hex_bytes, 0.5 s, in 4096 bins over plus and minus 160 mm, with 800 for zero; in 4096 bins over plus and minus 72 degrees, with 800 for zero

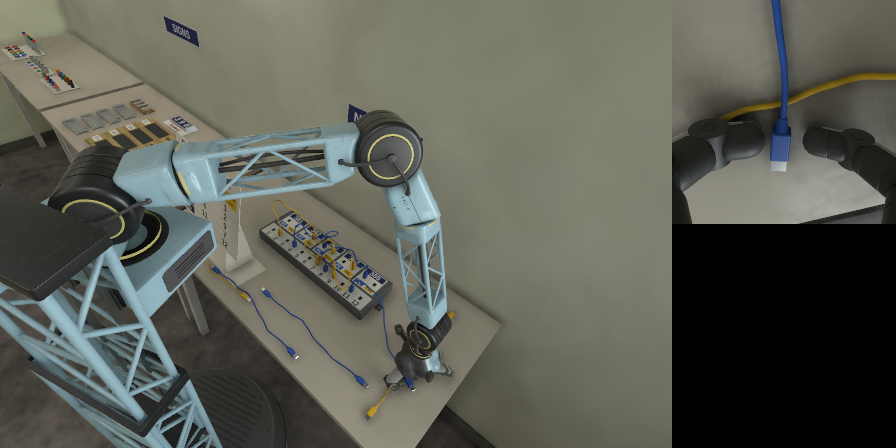R 272 1048 465, 1 100 -2, 92 -1 39, 26, tips 0 -26 157, 30 125 157, 0 24 159, -30 124 157. Base. Camera 1050, 4 69 73, 100 -6 0

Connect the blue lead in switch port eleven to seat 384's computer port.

7F48027EE800800800E348008368078008008008007BC803800800800800800800
